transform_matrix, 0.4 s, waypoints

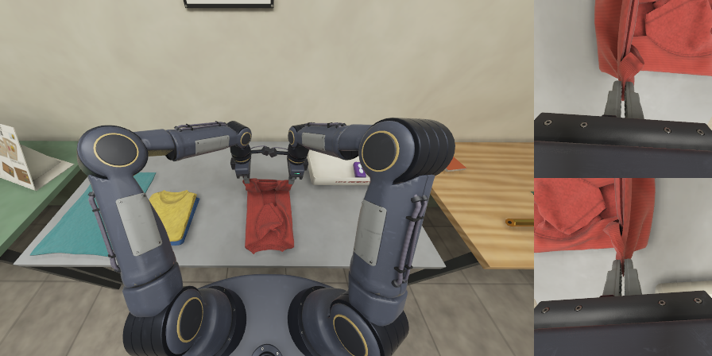R 509 -98 145, 0 5 -100, 100 2 0, 4. L 513 82 146, 0 -5 -100, -100 -2 0, 5. Base. Head 0 50. Camera 50 0 709, 64 0 -77, 0 -100 0
right matrix: -0.020 1.000 0.004 0.509 0.999 0.020 0.048 -0.098 0.048 0.005 -0.999 0.145; gripper: 0.004
left matrix: 0.016 -1.000 0.000 0.513 -0.999 -0.016 -0.048 0.082 0.048 0.000 -0.999 0.146; gripper: 0.005
base: 0.000 0.000 0.000
head: 0.001 0.872

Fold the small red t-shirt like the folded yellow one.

right matrix: -0.019 1.000 -0.009 0.509 0.999 0.019 0.048 -0.098 0.048 -0.008 -0.999 0.145; gripper: 0.002
left matrix: 0.016 -1.000 -0.009 0.515 -0.999 -0.015 -0.048 0.083 0.048 0.010 -0.999 0.146; gripper: 0.000
base: -0.065 -0.002 0.000
head: 0.002 0.870
